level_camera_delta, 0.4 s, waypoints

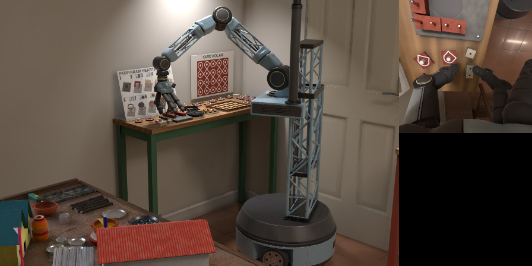R -207 693 3165, 4 100 -3, 72 -5 -69, 31, tips 0 -28 176, 30 125 157, 0 26 178, -30 124 157. Base. Camera 770, 0 25 97, 100 0 0

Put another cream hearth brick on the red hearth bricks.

R492522460500499501499t500500500i500500500m500500500r500499501 B500500500
